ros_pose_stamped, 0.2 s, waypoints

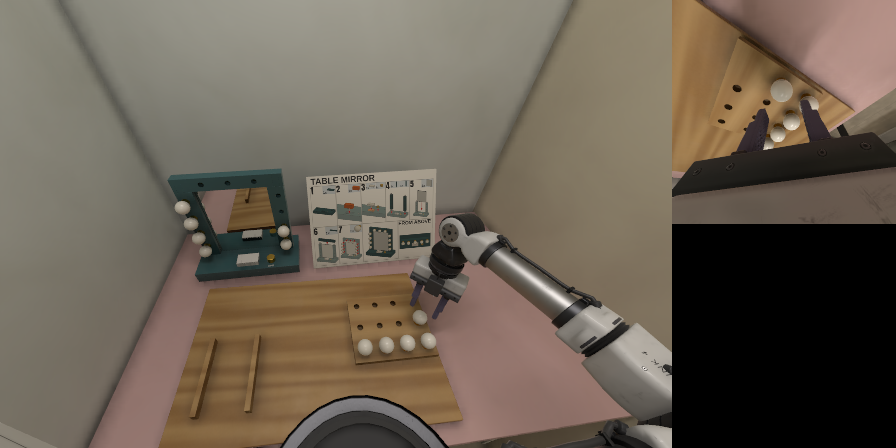R 612 -108 109, -24 9 -97, -37 -93 0, 46. Base. Head 15 42. Camera 251 22 669, 72 19 -67, 26 -97 0
pose: {position: {x: 0.6120, y: -0.1077, z: 0.1089}, orientation: {x: -0.974, y: 0.187, z: 0.126, w: 0.022}}
gripper: {position: 0.0457}
base: {forward: 0.0000, left: 0.0000, turn_left: 0.000}
head: {pan: 0.263, tilt: 0.735}

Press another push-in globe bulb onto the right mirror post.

pose: {position: {x: 0.6125, y: -0.1075, z: 0.1040}, orientation: {x: -0.974, y: 0.187, z: 0.126, w: 0.022}}
base: {forward: 0.0001, left: 0.0001, turn_left: 0.000}
